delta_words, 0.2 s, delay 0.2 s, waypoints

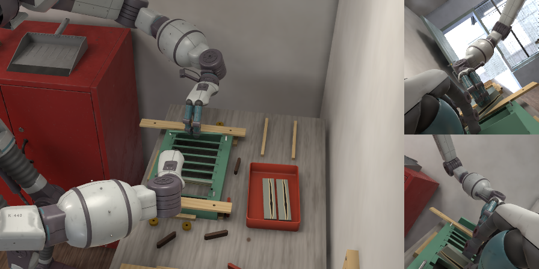R -89 1068 1134, 7 86 50, 11 -50 86, 1, tips 22 48 152, 34 69 155, 9 69 154. L -35 1048 1309, -12 82 -57, 14 58 80, 30, tips 18 -3 154, 31 -53 143, 7 -53 139. Base. Camera 1167, 0 63 78, 100 1 0

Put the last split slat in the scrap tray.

R right 32 up 3 near 82 tipaway 0 close 1t502517494i498492497m499493497 L left 2 up 9 near 11 close 15t501488501i498504497m500504497 B500500500
